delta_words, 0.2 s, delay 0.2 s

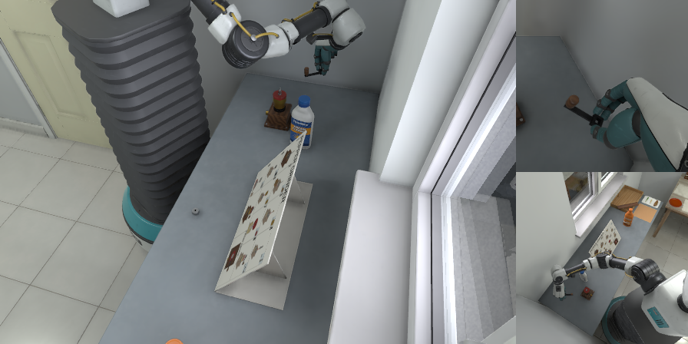R 200 714 1083, 0 100 0, -26 0 97, 14, tips 15 31 124, 23 60 125, 6 60 125, -10 42 56, -22 42 51. Base. Camera 873, -1 75 66, 100 2 0

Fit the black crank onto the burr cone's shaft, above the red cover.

R up 24 tipaway 0 close 13t501511496i499494498m500494498r500500500l500500500 B500500500
